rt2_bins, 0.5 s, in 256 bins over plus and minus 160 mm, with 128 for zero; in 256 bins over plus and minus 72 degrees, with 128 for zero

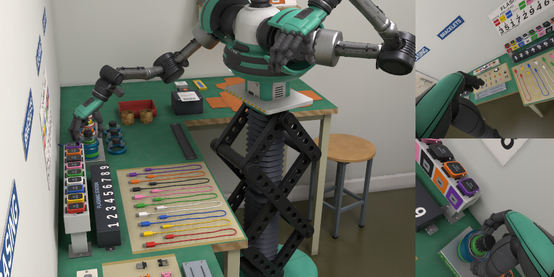R 570 -177 904, -1 -2 -100, 100 7 -1, 60, tips 15 9 124, 24 84 125, 6 84 126, -10 41 61, -22 40 57. L 236 476 1279, 0 0 -100, -100 0 0, 96, tips 15 12 123, 21 -106 124, 4 -106 125, -13 -107 122, -28 -104 102. Base. Camera 1032 1515 1634, -44 -81 -39, -88 48 0

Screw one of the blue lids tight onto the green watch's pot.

0 128 127 128 129 128 228 95 128 128 128 128 128 128 128 128 128 128 128 129 128 128 129 128 128 128 128 128 128 0 128 128 128 128 128 128 128 128 128 128 128 128 128 128 128 128 128 128
